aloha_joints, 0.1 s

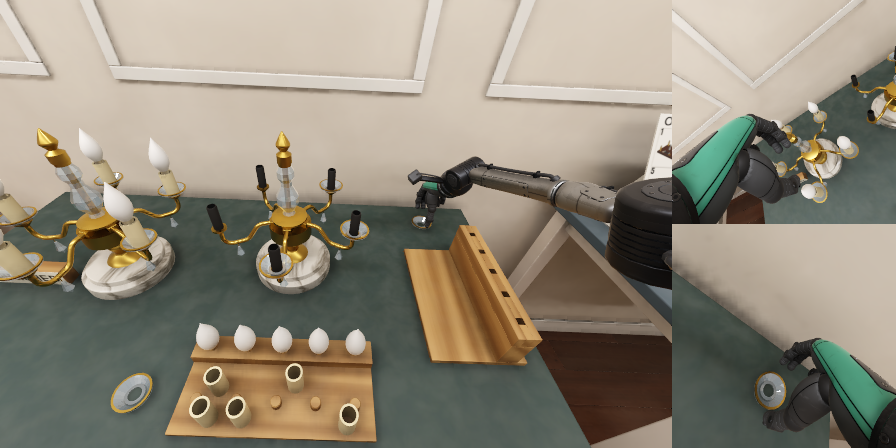R joints 93 48 -108 53 81 -35 31, 685 -441 46, 1 0 -100, 97 -26 1, 69, tips 15 4 125, 24 88 125, 6 88 125, -10 40 66, -22 39 59. L joints 116 58 -64 83 86 -96 13, 544 321 463, -1 0 -100, -98 21 1, 40, tips 15 -19 124, 24 -74 126, 6 -75 126, -10 -40 66, -21 -39 59. Torso joints 221. Base. Head -14 32. Camera 153 -22 520, 73 -21 -65, -24 -97 4
[2.024, 1.013, -1.122, 1.455, 1.501, -1.669, 0.235, 0.42, 0.015, -0.019, 0.124, 0.024, -0.074, 0.126, 0.006, -0.075, 0.126, -0.010, -0.040, 0.066, -0.021, -0.039, 0.059, 1.626, 0.842, -1.888, 0.931, 1.418, -0.619, 0.547, 0.71, 0.015, 0.004, 0.125, 0.024, 0.088, 0.125, 0.006, 0.088, 0.125, -0.010, 0.040, 0.066, -0.022, 0.039, 0.059, 0.221, 0.000, 0.000, 0.000, -0.250, 0.556]

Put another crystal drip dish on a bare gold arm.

[2.024, 1.013, -1.122, 1.455, 1.501, -1.669, 0.235, 0.42, 0.016, -0.019, 0.124, 0.023, -0.074, 0.126, 0.006, -0.075, 0.125, -0.010, -0.040, 0.066, -0.021, -0.038, 0.058, 1.586, 0.821, -1.881, 0.894, 1.422, -0.588, 0.540, 0.65, 0.015, 0.008, 0.125, 0.024, 0.087, 0.125, 0.006, 0.086, 0.125, -0.010, 0.040, 0.066, -0.022, 0.039, 0.059, 0.221, 0.000, 0.000, 0.000, -0.250, 0.556]
